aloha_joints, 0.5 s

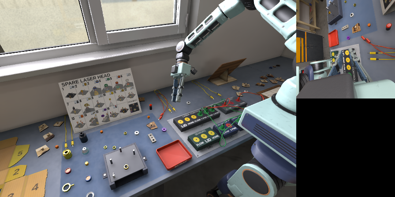R joints 16 59 35 93 4 61 -82, 416 207 138, -50 45 -74, 85 13 -50, 24. Torso joints 454. Base. Camera -118 592 587, 76 -32 -57, -41 -91 -4
[0.272, 1.036, 0.605, 1.621, 0.069, 1.068, -1.424, 0.17, 0.454, 0.000, 0.000, 0.000]

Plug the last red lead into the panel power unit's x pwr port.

[0.297, 1.299, 0.749, 1.521, -0.064, 0.845, -1.905, 0.17, 0.454, 0.000, 0.000, 0.000]
